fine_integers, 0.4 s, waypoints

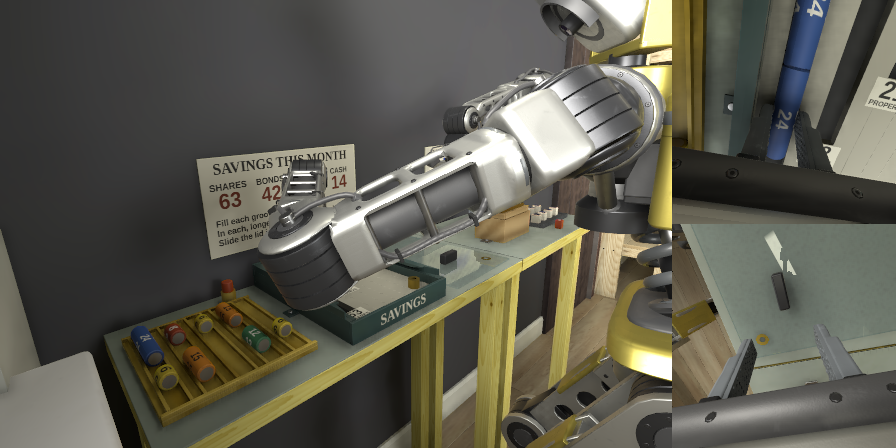R 336 -127 914, 0 0 -100, 100 -10 0, 61. L 451 239 835, 7 -2 -100, -12 -99 1, 24. Base. Camera -47 671 1125, 68 -69 -25, -72 -69 -5
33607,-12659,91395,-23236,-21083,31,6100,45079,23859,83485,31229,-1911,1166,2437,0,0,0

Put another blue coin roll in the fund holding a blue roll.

33585,-12664,91402,-23236,-21085,27,6100,45048,23877,83523,31240,-1906,1194,3937,-17,1,-1
